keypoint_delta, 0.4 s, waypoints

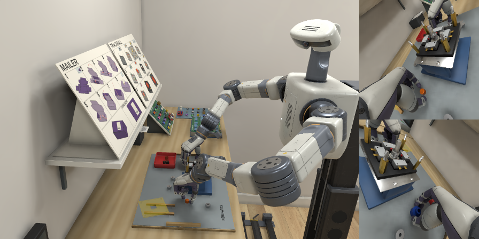R 67 697 1236, 0 100 0, -90 0 -43, 23, tips 15 26 125, 24 64 126, 6 64 126, -10 40 66, -22 39 60. L 45 697 969, 0 100 0, 71 0 -70, 13, tips 15 -27 124, 15 -67 125, 7 -43 74, -10 -40 66, -21 -39 60. Base. Camera 1579, 1 36 93, 100 -2 0

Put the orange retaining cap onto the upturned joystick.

R500500500486501493515501507t500509498i500496498m500498498r500500495l501500497 L500504500497501503503501497t500500500i500500500m500500500r500500500l501500499
